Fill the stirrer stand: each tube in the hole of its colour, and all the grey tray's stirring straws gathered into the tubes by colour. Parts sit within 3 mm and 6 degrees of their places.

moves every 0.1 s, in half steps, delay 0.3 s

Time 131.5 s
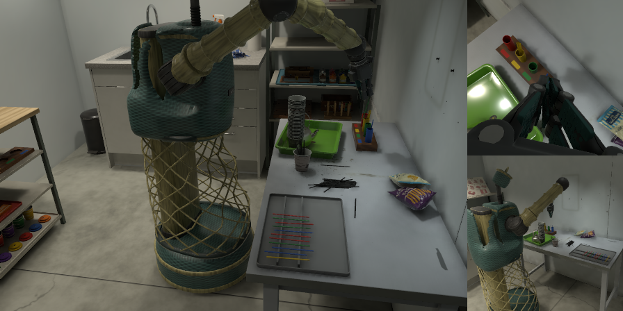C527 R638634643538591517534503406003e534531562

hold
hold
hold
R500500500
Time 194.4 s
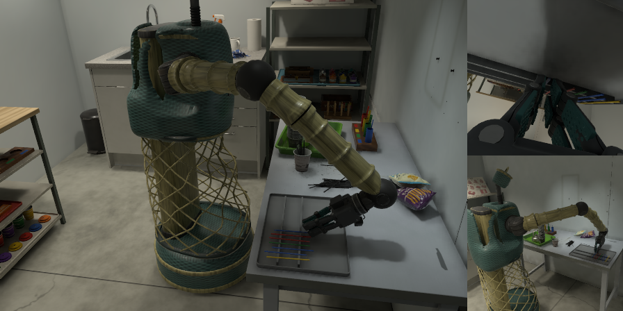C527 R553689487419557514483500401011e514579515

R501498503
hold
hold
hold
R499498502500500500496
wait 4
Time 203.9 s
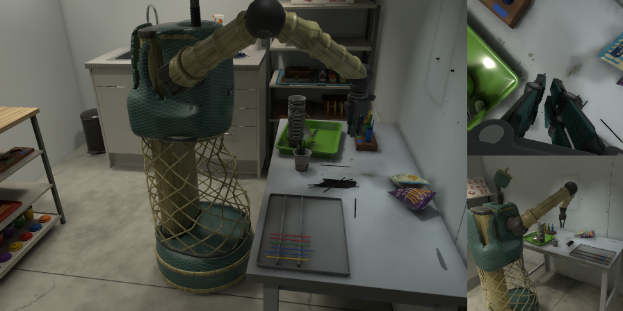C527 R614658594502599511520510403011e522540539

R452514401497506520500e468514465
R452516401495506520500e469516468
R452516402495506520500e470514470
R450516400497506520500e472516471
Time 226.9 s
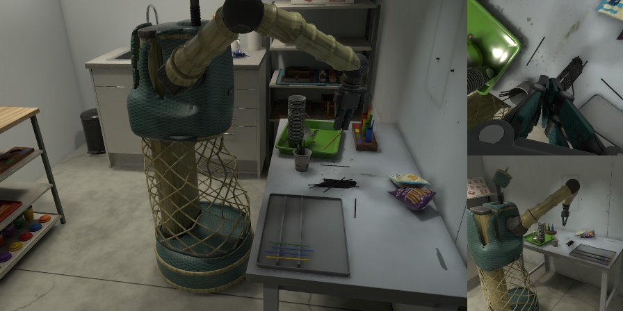C527 R598645586491599511512512401003e506534530

R546486603503496484500e543486553
R549484602504496482500e542484555
R549486602502494482500e543484560
R549486602502494482500e541486563
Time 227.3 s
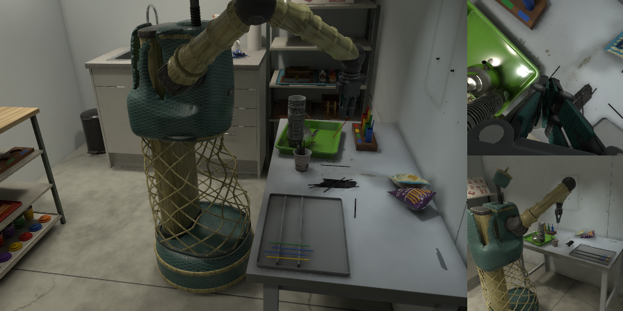C527 R608641608503599512517512402003e515531541

R551488603503496480500e541488565
R551488603504496478500e537486568
R552488601504494478500e536486574
R552490601502494477500e534486578
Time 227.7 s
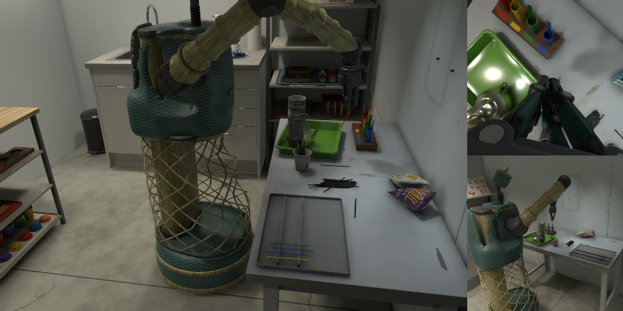C527 R620637633517597514522510403003e527526558

R553490601502494475500e533486581
R554494600503492473500e529484586
R552496593504492472500e523482591
R546498580504492472500e517478591
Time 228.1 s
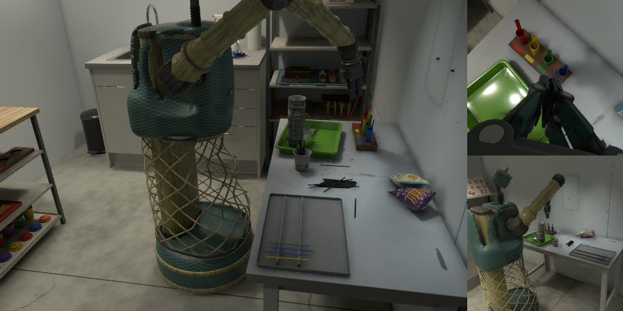C527 R631635654532593517528507404003e534523574

R543502566504494472500e507472596
R535506546503494473500e497466599
R525508532502494477500e490464600
R516504516501496485500e490474571
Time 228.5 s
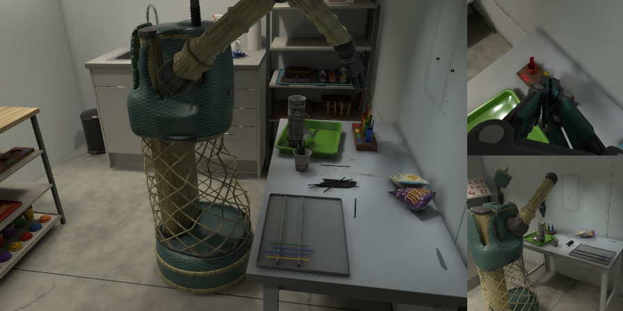C527 R641634672549585521535503406003e538519594

Re496490530
hold
hold
hold
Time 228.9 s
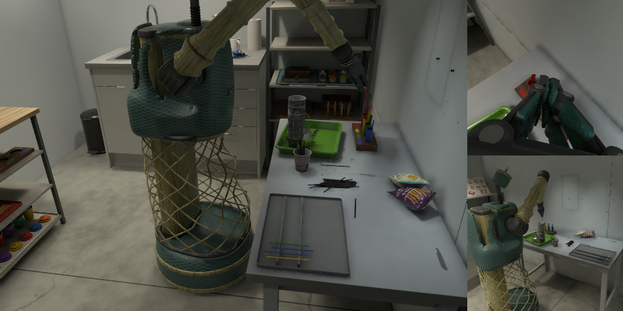C527 R645635676557579523538500407003e537514607

hold
R505508510
R510518525
R514526539502500501500
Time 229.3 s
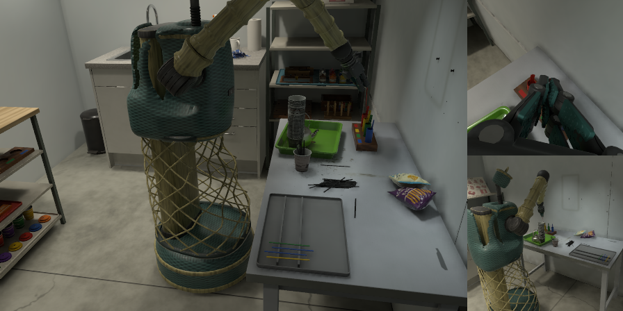C527 R645635676557579523538500407003e537514608

R515530541
R510540531
R505546517e518520540
R502552507e525530509
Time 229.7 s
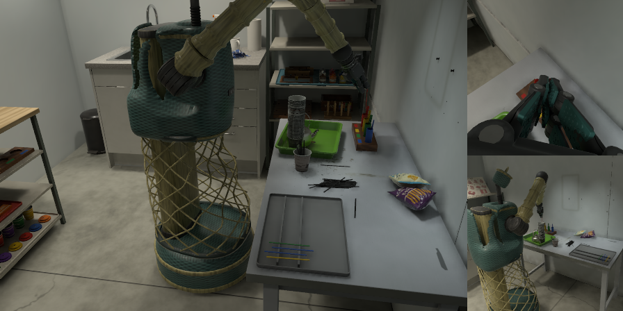C527 R647639682557579524538500407003e539516612

R500558500e533544480
R500564500e543562451
R499568502e549580428
R501564498e544582429
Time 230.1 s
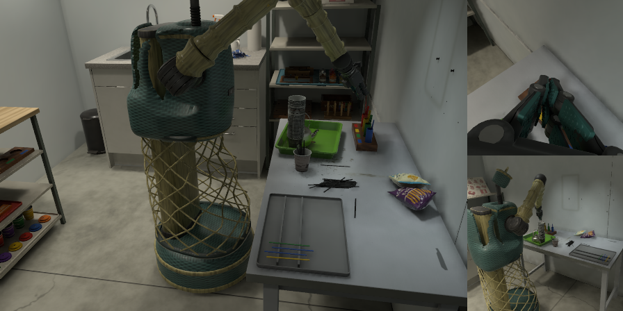C527 R648650685557579523537500407003e544522619

R499556497e533564454
R498532499
R498510499
hold
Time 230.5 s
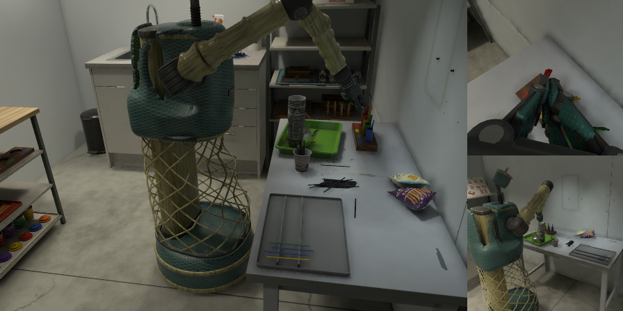C527 R648664685557579523537501407003e553537607

hold
hold
hold
R500500500500500500505
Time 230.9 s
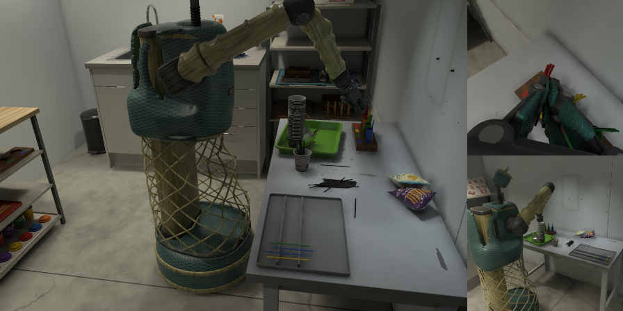C527 R648667685557579524538500407003e556541605

R500500500
hold
hold
R494490498
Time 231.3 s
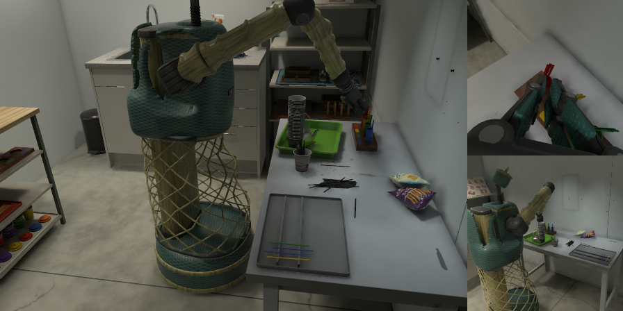C527 R648667685557579524538500407011e556541604

R487474495
R481466487498502506500e479466493
R476470479497504516500e479464495
R471478469498506523500
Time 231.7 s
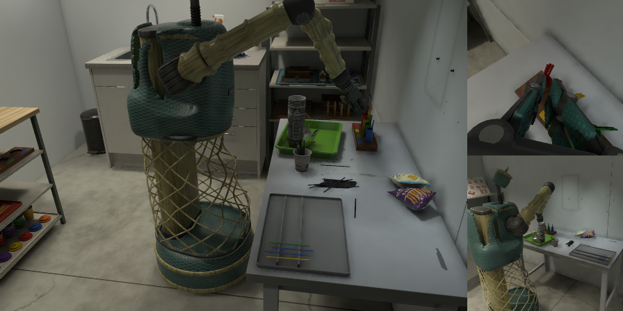C527 R647666684557579524538500407011e555541604

R467482455498506525500
R459486435497506527500
R454490418498506529500e483520392
R452494407499506527500e478524388
